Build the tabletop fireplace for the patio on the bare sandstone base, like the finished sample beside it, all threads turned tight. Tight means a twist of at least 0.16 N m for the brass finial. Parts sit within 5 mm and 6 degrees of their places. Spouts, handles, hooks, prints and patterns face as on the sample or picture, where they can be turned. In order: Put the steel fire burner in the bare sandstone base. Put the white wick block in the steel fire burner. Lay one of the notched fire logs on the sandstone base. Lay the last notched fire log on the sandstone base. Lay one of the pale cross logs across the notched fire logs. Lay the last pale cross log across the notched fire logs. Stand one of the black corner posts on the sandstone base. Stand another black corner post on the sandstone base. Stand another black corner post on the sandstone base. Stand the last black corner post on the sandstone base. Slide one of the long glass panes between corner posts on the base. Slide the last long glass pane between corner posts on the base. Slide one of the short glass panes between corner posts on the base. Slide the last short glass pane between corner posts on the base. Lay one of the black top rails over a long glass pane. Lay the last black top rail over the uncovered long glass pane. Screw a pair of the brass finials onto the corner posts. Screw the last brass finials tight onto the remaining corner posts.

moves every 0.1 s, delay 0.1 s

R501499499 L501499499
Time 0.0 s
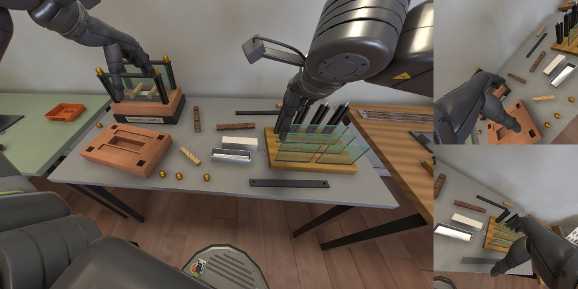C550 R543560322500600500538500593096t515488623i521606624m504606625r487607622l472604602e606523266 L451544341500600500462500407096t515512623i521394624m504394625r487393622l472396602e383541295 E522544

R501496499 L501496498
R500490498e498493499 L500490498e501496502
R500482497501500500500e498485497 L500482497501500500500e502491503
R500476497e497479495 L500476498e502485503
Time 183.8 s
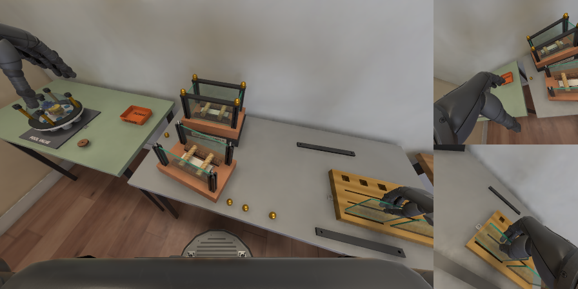C553 R634621286500600500514500599000t516539625i522556625m504553625r488551622l472550610e623556187 L413543326500600500500500400096t515512623i521394624m504394625r487393622l472396602e369548264 E500551

R445469529500488500500e516497524
R444472531500488500500e520498532
R444473532500488501500e522501541
R444473532500488501500e523499550
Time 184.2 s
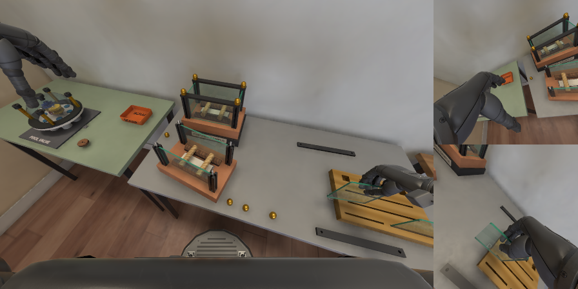C553 R615610296500600500500500600000t516539625i522556625m504553625r488551622l472550610e629555195 L413544326500600500500500400096t515512623i521394624m504394625r487393622l472396602e369548264 E500551

R444474531500488501500e522496556
R443476531500488501500e519494563
R442476530501488500500e514492570
R441477529501488500500
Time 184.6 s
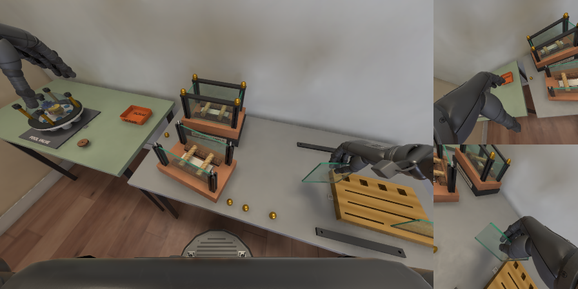C553 R588598310499600500480500598000t516540625i522556625m504553625r488551622l472550610e639553226 L413544326500600500500500400096t515512623i521394624m504394625r487393622l472396602e369548264 E500551

R440479528500487500500
R438480527500487501500
R438481526501488501500t500517493m500493496
R438482524501489501500e477481572
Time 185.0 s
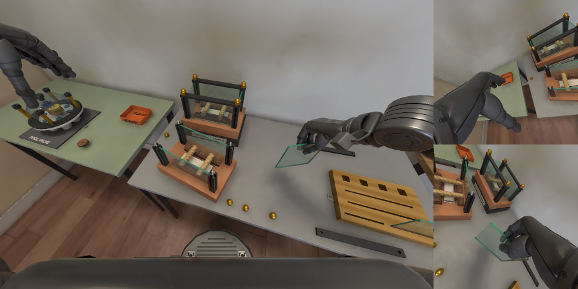C553 R563590321499600500463499593000t516540625i522556625m504553625r488551622l472550610e637547258 L413544326500600500500500400096t515512623i521394624m504394625r487393622l472396602e369548264 E500551

R437482523501488500500e471479569
R436483521500488500500e463481566
R436485520500488501500e458486560
R435486519501488501500e454486554
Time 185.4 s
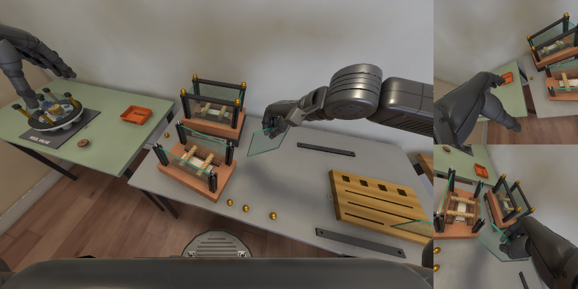C553 R541584330499600500450499586000t516539624i522556625m504553625r488550621l472550610e627541279 L413544326500600500500500400096t515512623i521394624m504394625r487393622l472396602e369548263 E500551

R435486518501489501500e452487548
R435487517501489501500e448489543
R436488516501489500500e445491538
R436489515501488500500e445492532
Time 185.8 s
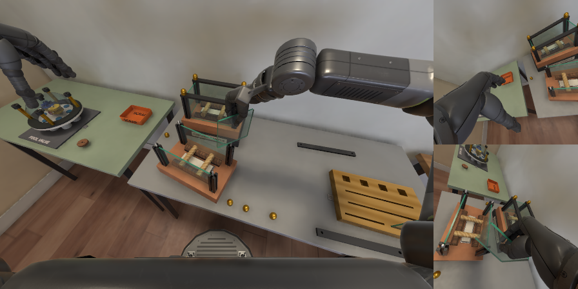C553 R514579338499600500436499577000t516539624i522556625m504553625r488550621l472550610e607535300 L413544326500600500500500400096t515512623i521394624m504394625r487393622l472396602e370548263 E500551

R435490515501488501500e442496528
R435491516501488501500e441498523
R436493516501487501500e439503519
R435496517501486501500e438506514
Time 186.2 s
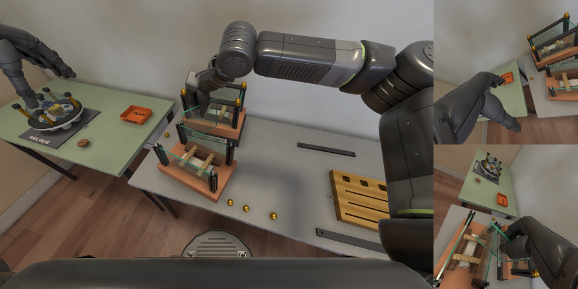C553 R483576345499600500423499563000t516539624i522556625m504553625r488550621l472550610e577534314 L413544326500600500500500400096t515512623i521394624m504394625r487393622l472396602e370548263 E500551

R438500517501486501500e437511510
R444505516502486501500e441513505
R457512514502486501500e451517502
R473518511501487501500e467521500
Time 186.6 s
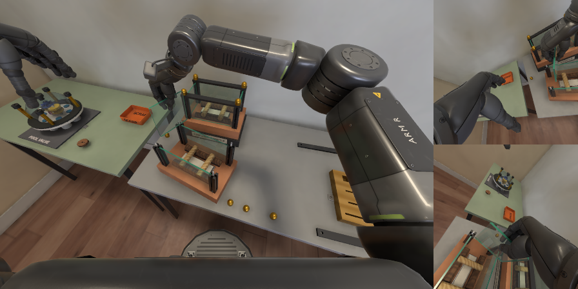C553 R458577352498600501411498546000t516539624i522556625m504553625r488550621l472550610e553539316 L413544326500600500500500400096t515512623i521394624m504394625r487393622l472396602e370548263 E500551

R488516507501490501500e481517500
R498509504e492509500
Rt499517494i498490496e497503500
R502498499
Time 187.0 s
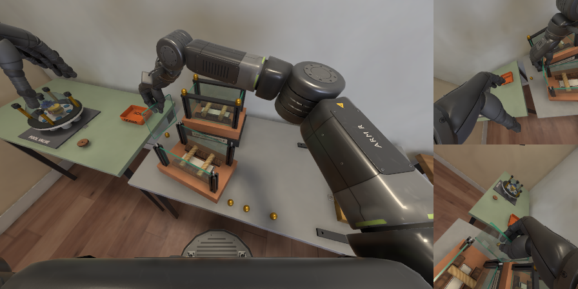C553 R452583355498600501407497536000t516539624i522556625m504553625r488550621l472550610e548543316 L414544326500600500500500400096t515512623i521394624m504394625r487393622l472396602e370548263 E500551

hold
hold
hold
R502497498
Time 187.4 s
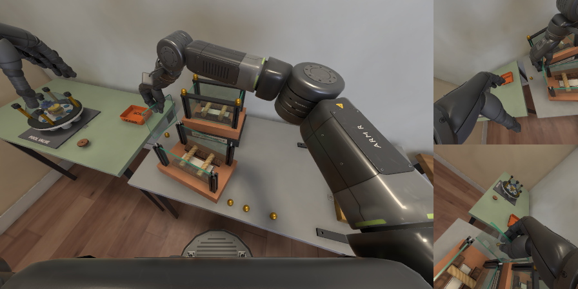C553 R452583355498600501407497536000t515539625i520556625m504552625r488550621l472550610e548544317 L413544326500600500500500400096t515512623i521394624m504394625r487393622l472396602e370548263 E500551

R503497497
hold
hold
hold
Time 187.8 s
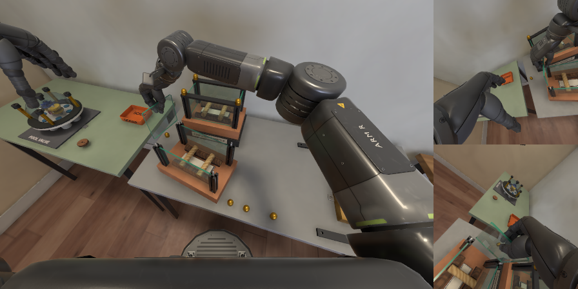C553 R453583355497600501407497536000t515539625i520556625m504552625r488550621l472550610e549544317 L413544326500600500500500400096t515512623i521394624m504394625r487393622l472396602e370548263 E500551

R502503499499495500500
R503509499498491499500
R502513499
R501513498
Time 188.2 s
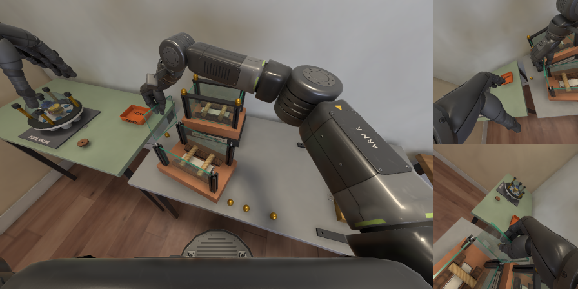C553 R453586355498600499404499529000t515539625i520556625m504552625r488550621l472550610e548547317 L413544326500600500500500400096t515512623i521394624m504394625r487393622l472396602e370548263 E500551

R502510498
R502507498
R502504499
R501503499t499517494r499500500
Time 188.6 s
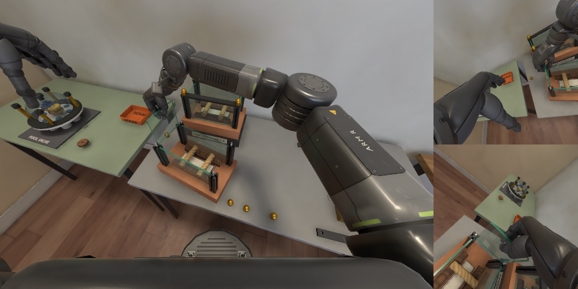C553 R453590354498600499404499529000t515539625i520556625m504552625r488550621l472550610e548549317 L413544326500600500500500400096t515512623i521394624m504394625r487393622l472396602e370548263 E500551

R501501499
hold
hold
hold
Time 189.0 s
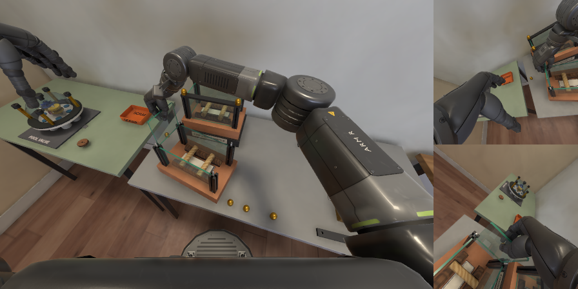C553 R453592355498600499404499529000t515539625i520556625m504553625r487550621l472550610e548550317 L413544326500600500500500400096t515512623i521394624m504394625r487393622l472396602e370548263 E500551

R501508499e500502499
R501519499
R502529499
R501533499
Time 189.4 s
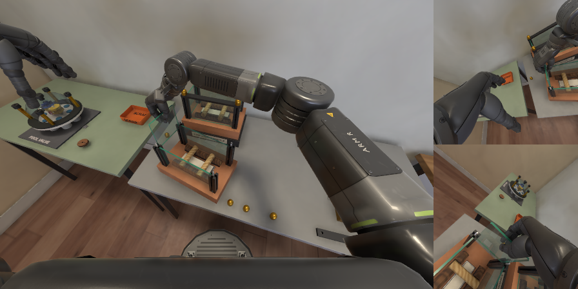C553 R453598355498600499404499529000t515539625i520556625m504553625r487550621l472550610e548553317 L413544326500600500500500400096t515512623i521394624m504394625r487393622l472396602e370548263 E500551

R501535498
R501535498
R501533498e496517498
R501531499e496516497
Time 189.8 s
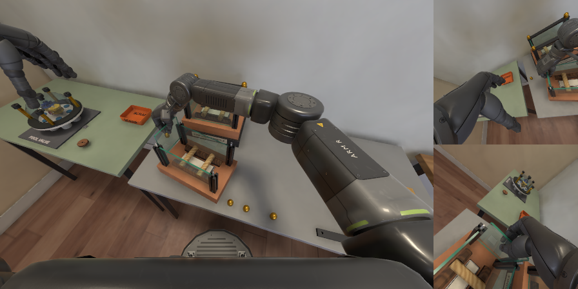C553 R453613355498600499404499529000t515539625i520556625m504553625r487550621l472550610e548562316 L413544326500600500500500400096t515512623i521394624m504394625r487393622l472396602e370548263 E500551

R501524499e495512498
R501516499
R501507499
hold
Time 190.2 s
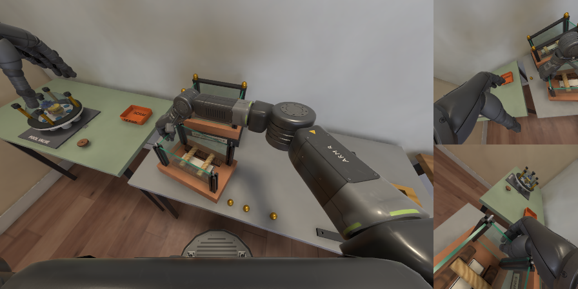C553 R453622354499600499404499529000t515539625i520556625m504553625r487550621l472550610e547565315 L413544326500600500500500400096t515512623i521394624m504394625r487393622l472396602e370548263 E500551

hold
Rt499512495i500492497m501494497
Rt500504499i500497499m500498499
Rt500499500i500501500m500501500r500501500l500501500
Rt500499500i500502500m500502500r500502500l500502500
Rt500499500i500502500m500502500r500503500l500503500
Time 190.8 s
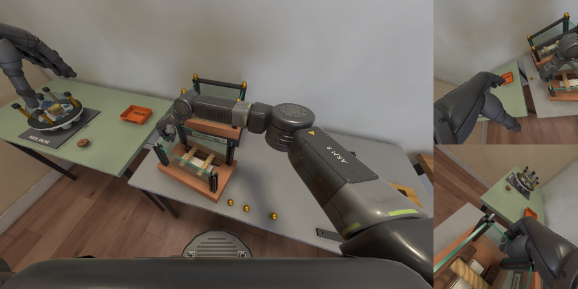C553 R453622355498600499404499529003t515538625i520557625m504554625r487551621l472551610e547566315 L413544326500600500500500400096t515512623i521394624m504394625r487393622l472396602e370548264 E500551

R502498499t500498500i500502500m500502500r500503500l500503500
R502496499t500494499i500505500m500506500r500507500l499507500
R501494499t500490499i500511500m500511500r500511500l499515500
R501488499t500486499i500514500m500514500r500516500l499518500
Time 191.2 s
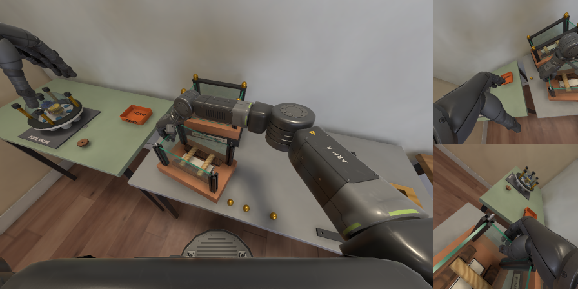C553 R453622355498600499404499529007t515535625i520559625m504556625r487555621l472554610e547565315 L413544326500600500500500400096t515512623i521394624m504394625r487393622l472396602e370548264 E500551

R501481499t500490500i501510500m500511500l501514500
R501473499i501504500r500509500l501508499
R503469498
R512470496500501500500m500501500
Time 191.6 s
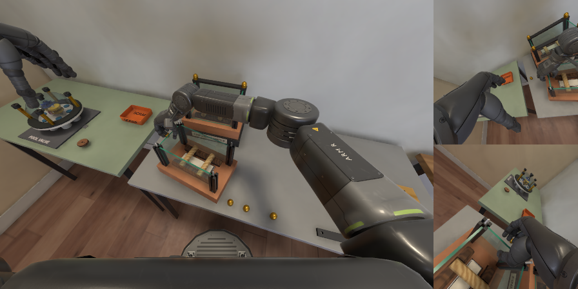C553 R453615355498600499404499529033t515523624i521572625m504570625r487570621l472572610e548562316 L413544326500600500500500400096t515512623i521394624m504394625r487393622l472396602e370548264 E500551

R524474492500503500500e527482504
R540480488500505500500e544482503
R552485484500507500500
R560489481500508500500
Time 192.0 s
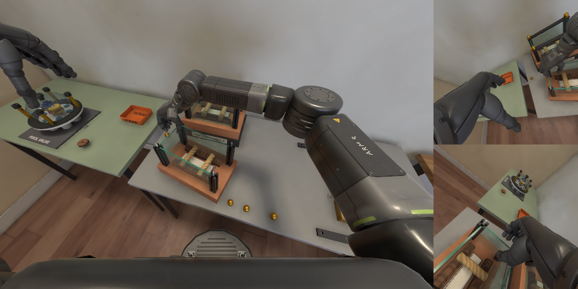C553 R462605352498600500405498532034t515522624i521572625m504571625r487572621l472574609e560555318 L414544326500600500500500400096t515512623i521394624m504394625r487393622l472396602e371548263 E500551

R562492479499508500500
R564494478499509499500e561491484
R564496479499509499500e559491479
R564497479499509499500
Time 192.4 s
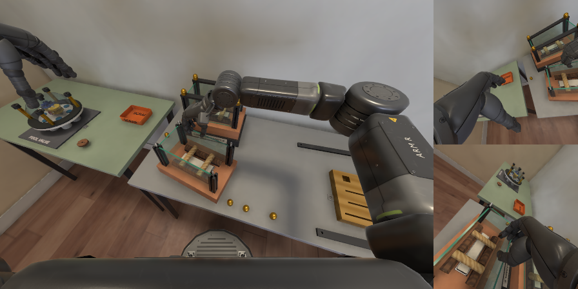C553 R487601344498600500410498544034t515522624i521572625m504571625r487572621l472574609e585551313 L413544326500600500500500400096t515512623i521394624m504394625r487393622l472396602e370548263 E500551

R565498478499509499500
R564498479500509500500
R565499479500509500500e554499456
R564500478499509499500e549498452
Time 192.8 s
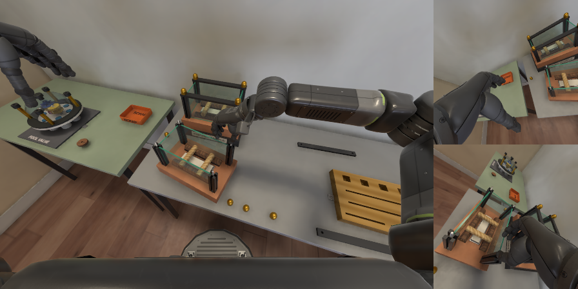C553 R513600336498600500417498555034t515522624i521572625m504571625r487572621l472574609e610550300 L413543326500600500500500400096t515512623i521394624m504394625r487393622l472396602e370548264 E500551

R564501478499509499500e546500446
R564502478499510499500e543500440
R564502478499510500500
R563502477499511500500
